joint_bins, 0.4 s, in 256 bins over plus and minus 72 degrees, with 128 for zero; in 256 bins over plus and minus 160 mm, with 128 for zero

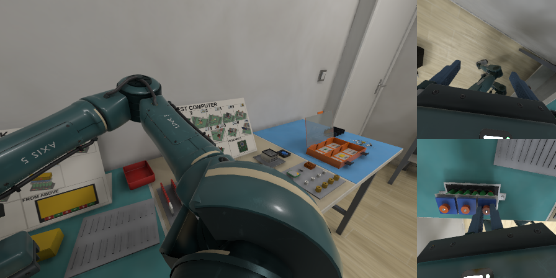R joints 116 35 -108 120 -72 77 109, 363 -103 101, 0 0 -100, -49 -87 0, 16. L joints 82 135 -65 135 -73 100 -118, 141 469 140, 0 0 -100, 87 -50 0, 110. Torso joints 282. Base. Head -74 26. Camera 54 -89 441, 24 -87 -44, -96 -27 0

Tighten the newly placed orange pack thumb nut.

128 128 128 128 128 128 128 60 128 128 128 128 128 128 128 255 128 128 128 128 128 128
